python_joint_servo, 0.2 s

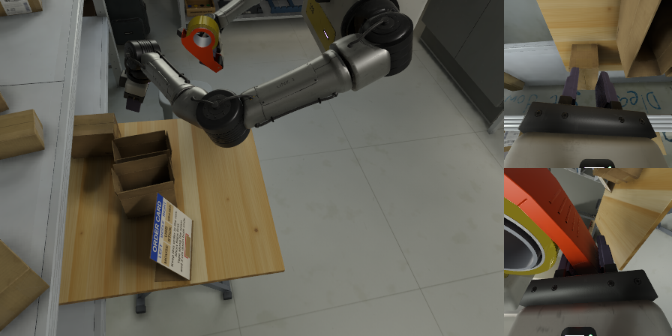R joints -4 54 -28 104 146 -52 132, 360 -233 280, 19 98 -5, 45 -13 -88, 30. L joints 67 10 -82 75 53 -80 52, 603 -17 305, 29 -2 -96, 24 97 5, 30. Torso joints 234. Base. Camera 485 826 1079, -18 -57 -80, -98 21 7
right.servo_j([-0.073, 0.951, -0.490, 1.813, 2.548, -0.901, 2.310])
right.gripper.move(0.030)
left.servo_j([1.174, 0.170, -1.434, 1.313, 0.921, -1.390, 0.904])
left.gripper.move(0.030)
torso.move(0.234)
base.move(0.000, 0.000, 0.000)

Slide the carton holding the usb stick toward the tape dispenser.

right.servo_j([-0.074, 0.952, -0.489, 1.814, 2.549, -0.901, 2.309])
right.gripper.move(0.000)
left.servo_j([1.186, 0.219, -1.450, 1.378, 0.961, -1.393, 0.750])
